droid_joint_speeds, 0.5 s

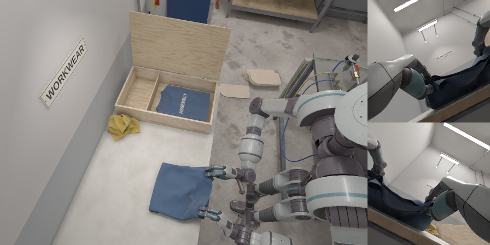R joints 33 37 -93 113 -92 -85 107, 449 8 920, 96 15 -25, 25 4 97, 0, tips 19 51 151, 33 66 154, 6 70 153. L joints -24 16 -2 116 10 31 2, 451 221 921, 95 -17 -25, -25 5 -97, 4, tips 23 -48 151, 31 -72 154, 6 -73 154. Torso joints 559. Base. Camera 572 498 2146, 5 -54 -84, -98 -19 6

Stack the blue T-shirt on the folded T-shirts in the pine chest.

[0.07, 0.05, 0.05, 0.19, 0.09, 0.05, -0.14, 1.00, 0.000, 0.000, 0.000, 0.000, 0.000, 0.000, 0.000, 0.000, 0.000, 0.01, 0.00, 0.05, 0.20, 0.03, -0.21, 0.00, 1.00, 0.000, 0.000, 0.000, 0.000, 0.000, 0.000, 0.000, 0.000, 0.000, 0.000, 0.000, 0.000, 0.000]
